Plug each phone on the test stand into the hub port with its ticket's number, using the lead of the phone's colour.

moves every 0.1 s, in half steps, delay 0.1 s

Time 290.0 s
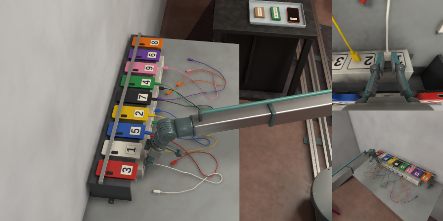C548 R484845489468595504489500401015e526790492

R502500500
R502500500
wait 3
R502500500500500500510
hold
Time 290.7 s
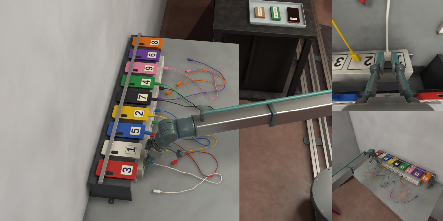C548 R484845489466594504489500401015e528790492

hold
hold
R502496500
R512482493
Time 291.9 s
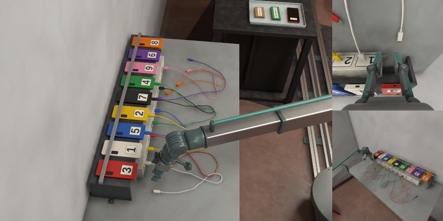C548 R493838467466594503493500400025e536784473

hold
R500500496
hold
hold
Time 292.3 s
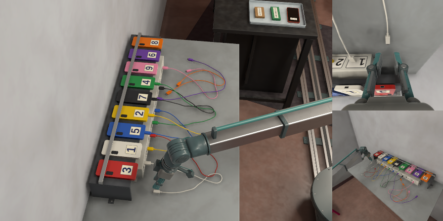C548 R494838460466594502493500400025e537784467

R502532500500502500500
R504562500500504500500
R504578500
R502570500
R502546500
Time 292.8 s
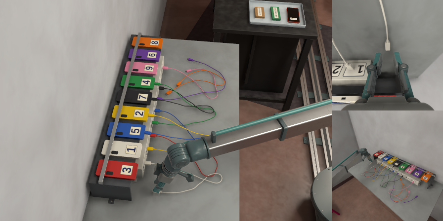C548 R494846460466594503491500400025e537791467

R500526500
hold
hold
R500500500500500500475
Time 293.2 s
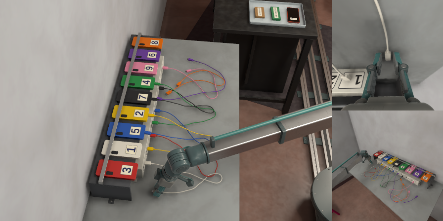C548 R494852460466594503491500400025e537797467

hold
hold
hold
hold
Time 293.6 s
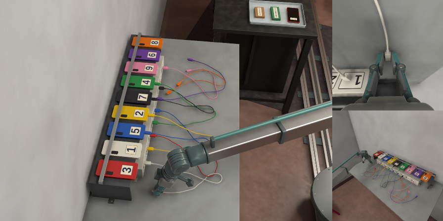C548 R494852460466594503491500400012e537797467

hold
hold
hold
R500468500
R500436502
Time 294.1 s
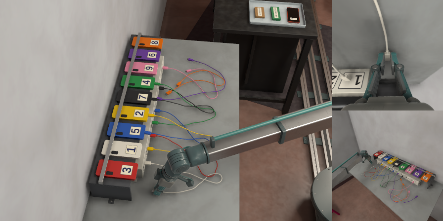C548 R494852460466594503491500400012e537797467

R498410508500502500500
R497404516
R491410530
R486422545
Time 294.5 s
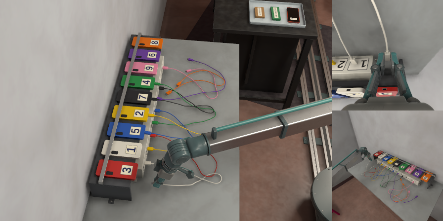C548 R494837462466594503490500400012e537785468

R481440563
R475456575
R472472593500502500500
R471486603
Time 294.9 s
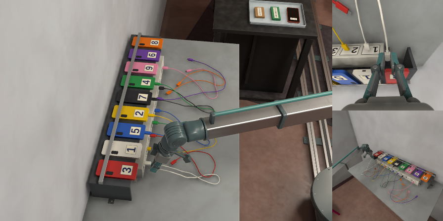C548 R491827473466594503490500400012e535774476

R472496593
R477498575
R486500545
hold
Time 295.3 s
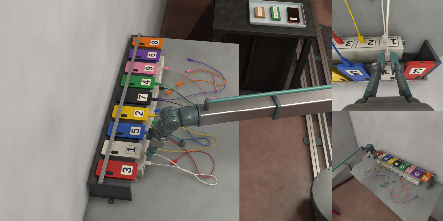C548 R486825489466594503489500401012e530773491

hold
R500500500
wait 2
R494500498
R488500499
R484500501
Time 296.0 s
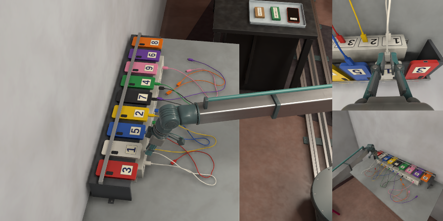C548 R485825490466594504489500401012e529773493

R484500501
R482500503
R478500503
R474500503
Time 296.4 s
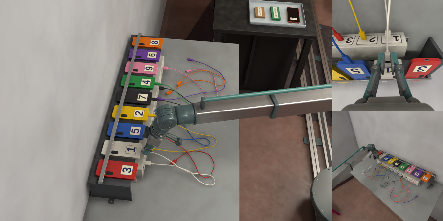C548 R483825490467594504489500401012e526773493

R470500503
hold
hold
R490500500
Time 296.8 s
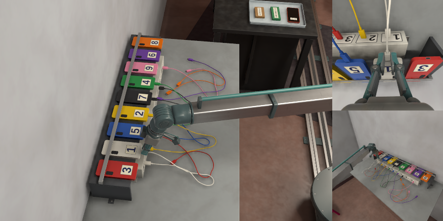C548 R481825490468595504489500401012e524773493

R500500500
R502500500
R502500500
R502500500
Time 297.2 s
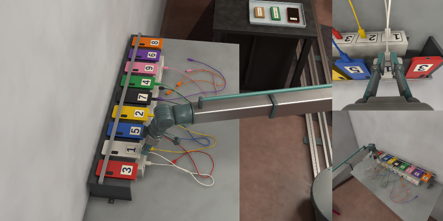C548 R482826490467594504489500401012e525773493

hold
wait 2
R502500500500500500513
hold
hold
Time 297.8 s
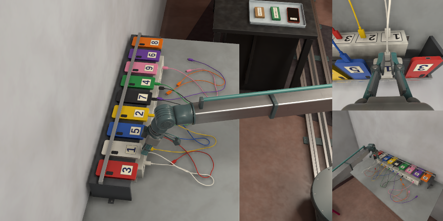C548 R482826490466594504489500401013e526773493

hold
R502498500
R516482499500496500500
R536468500500492500500
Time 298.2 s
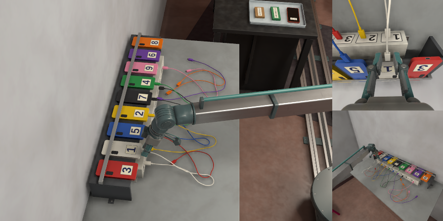C548 R482826490466594504489500401025e526773493

R560466505500480500500
R577476513500468502500
R581490516500458502500
R577498517500454502500
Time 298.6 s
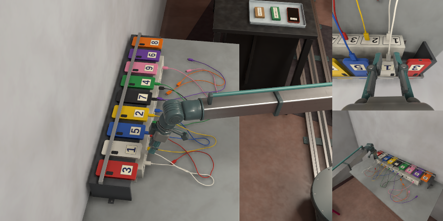C548 R491821491465594500500500400025e535769496

R569508515498454502500
R563520511498454502500
R554538510498454502500
R544552508500454502500
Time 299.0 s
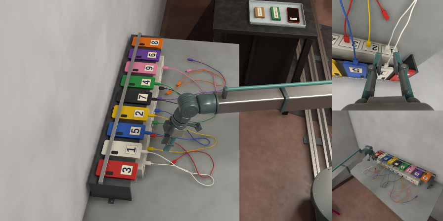C548 R504821494465593490527500404025e548770504

R534568508500456502500
R524578505500458502500
R516580501500468500500
R508568500500478500500
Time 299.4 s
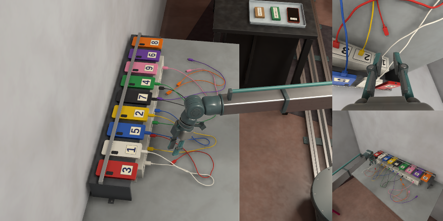C548 R510832495468593481552500415025e553780510

R504546502
hold
hold
R500500500
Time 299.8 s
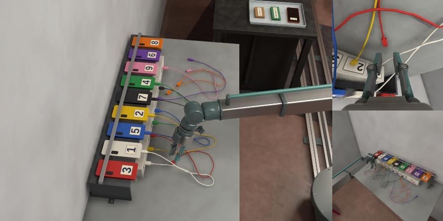C548 R511842495470593478560500420025e553788511

hold
R500504500500498500500
R498520508500490500500
R499540516500482500500
R499552516500482500500
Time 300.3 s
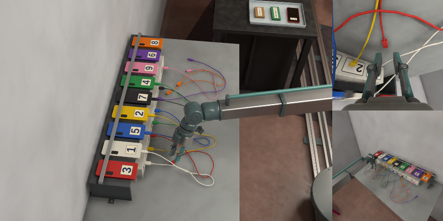C548 R511844496471593477563500422025e553789512

R498550510
R500536502500494500500
R500522502
R500508500
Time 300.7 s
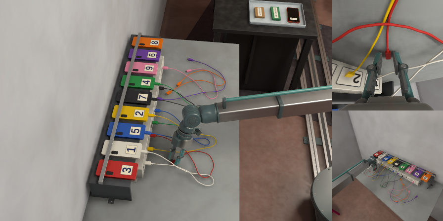C548 R511852498473593475568500427025e552796515

hold
R500500500500500500475
R500500500
hold
hold
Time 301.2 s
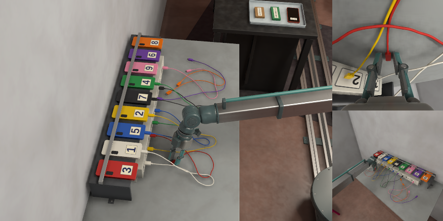C548 R511852498473593475569500427025e551797515

hold
hold
hold
hold
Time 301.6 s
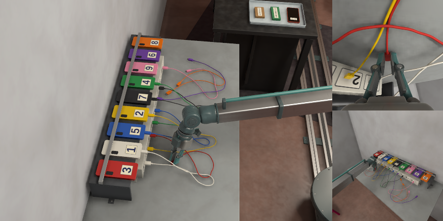C548 R511852498473593475569500427012e551797515

R500468500500504500500
R500434500500510500500
R498404498500522500500
R494396492500532500500
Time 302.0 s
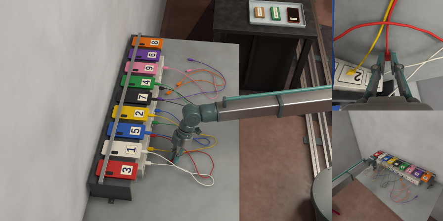C548 R511847498472593475567500426012e552793515

R485402483500540500500
R477414473500542500500
R466432463500544500500
R456446452500544500500
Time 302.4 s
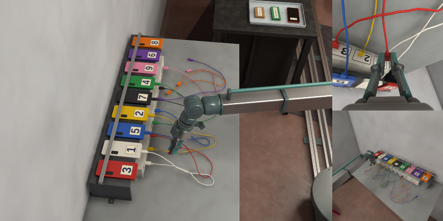C548 R509830495468593482549500413012e552778509

R449464442500546500500
R445478438500546502500
R443490433500544502500
R439496431500544502500
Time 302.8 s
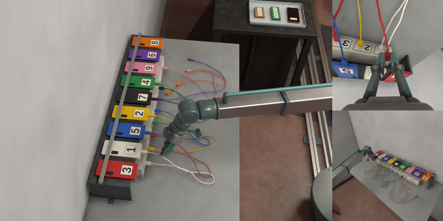C548 R501823486464593491524500403012e546771496

R434502421500544500500
R432508419500540500500
R441516429500530500500
R456522448500518500500
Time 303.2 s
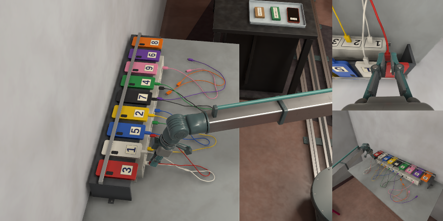C548 R490823473463593501497500400012e535771479

R475518471
hold
R498502496
hold
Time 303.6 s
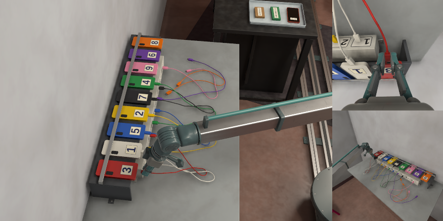C548 R483826466463593504489500401012e529774471

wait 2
R494500500
R488502501
R484502501
R484502503
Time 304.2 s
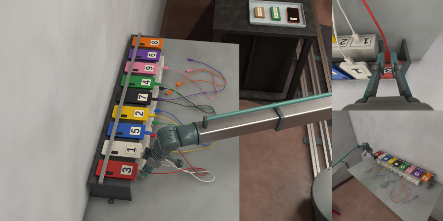C548 R483826466463593504489500401012e528774471

R482500503
R478500503
R474500503
R470500503
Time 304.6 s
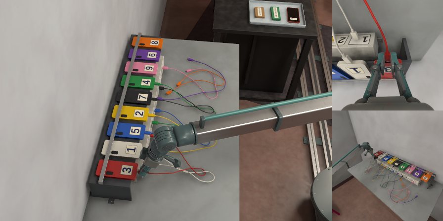C548 R481826466464593504489500401012e525774471

R470500503
R474502503
R490502500
R502502500
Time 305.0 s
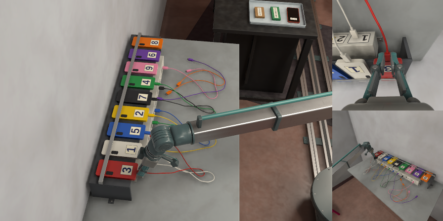C548 R479825466465594504489500401012e523773471

R504502500
hold
hold
R502500502500500500513
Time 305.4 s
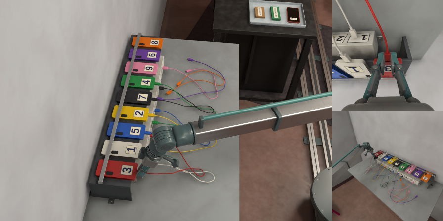C548 R479826466463593504490500401012e525774471

hold
hold
hold
hold
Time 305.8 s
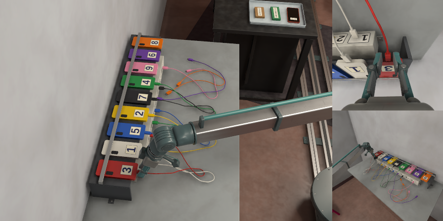C548 R480826466462593504490500401025e525774471

hold
R506492502
R516478503
R525470523500498500500
R531472555500494500500
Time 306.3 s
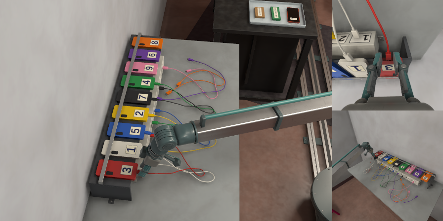C548 R481824466463593504490500401025e526773471

R530480589500490500500
R527488613500486500500
R528494623500484500500
R526498629500482500500
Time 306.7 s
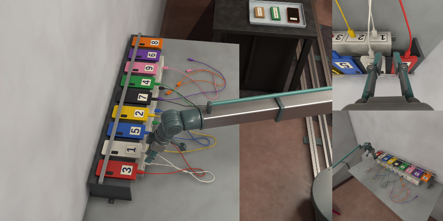C548 R486820482462593502496500400025e532769484

R524500629500482500500
R524500629500480500500
R524502627500478500500
R524502629500476500500
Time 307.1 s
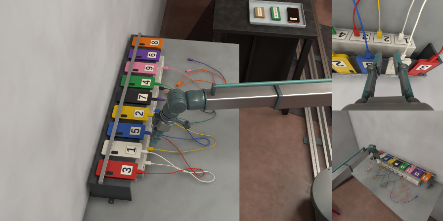C548 R491820505462593497508500400025e536769507

R524500629500476500500
R524500629500476498500
R524500627500474498500
R524500627500474500500
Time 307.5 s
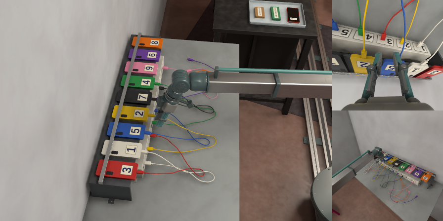C548 R495820527464593491523500403025e540769530

R524500627500474500500
R526500629500474500500
R526500629502474500500
R524500629502474500500
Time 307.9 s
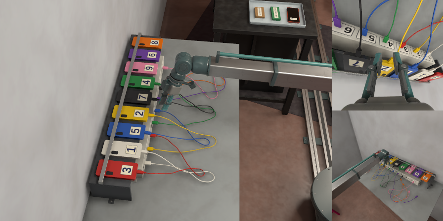C548 R499820550466593485538500408025e544769553

R524500627500476500500
R524500629500476500500
R524502629500478500500
R524502627500478500500
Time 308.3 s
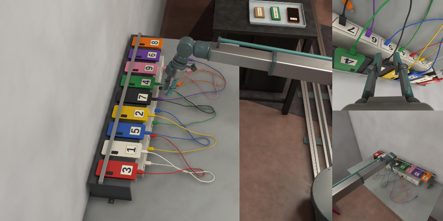C548 R504820573468593480552500414025e546769576

R523506619500480500500
R521512607500484500500
R518526591500486500500
R516540577500488500500
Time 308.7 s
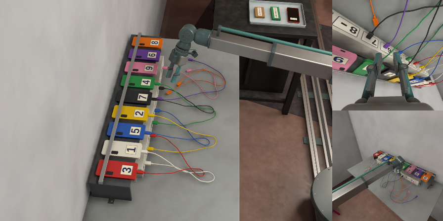C548 R508822593470593477561500421025e548770597

R511558564502490500500
R508574550502490500500
R505580532500492500500
R505574518500494500500
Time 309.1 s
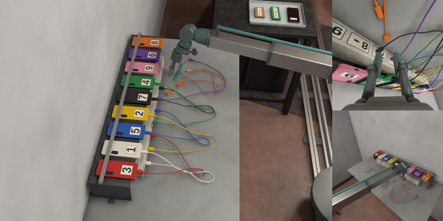C548 R510832604472593475567500425025e549778609

R502554508
R500530502
hold
hold
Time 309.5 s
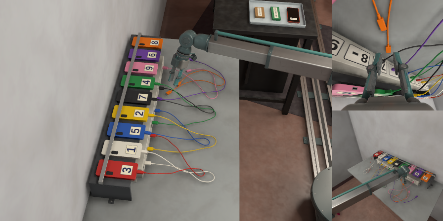C548 R510841606472593474568500427025e549787612

hold
R498524496500500500497
R496546494
R496556494
R494548494
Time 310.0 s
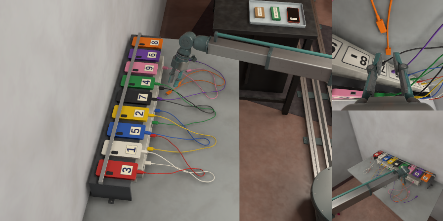C548 R510844605472593475568500427025e549791611

R492532492
R487522487
R481514483
R479506481
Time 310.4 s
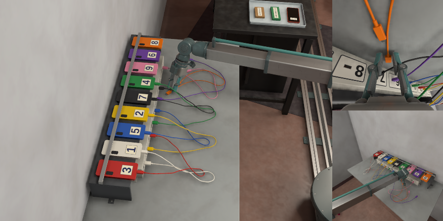C548 R508851604472593474568500427022e548797610

hold
hold
hold
R498498500500500500478
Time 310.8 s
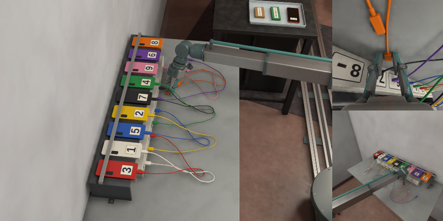C548 R506852601472593475568500427022e545798608

hold
R500500500
hold
hold
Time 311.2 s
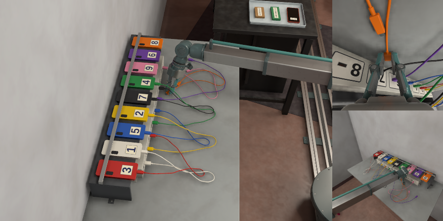C548 R505852601472593475568500427015e545797608

hold
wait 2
R511494514500504500500
R519488527500508500500
R520484535500520500500
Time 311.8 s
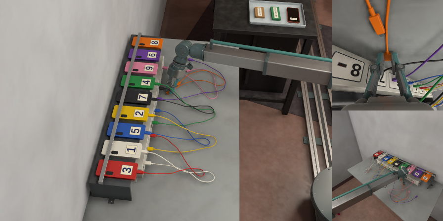C548 R506852602472593475568500426015e545797608

R514486533500530500500
R505488528500538500500
R503490526500542500500
R501490524500542500500
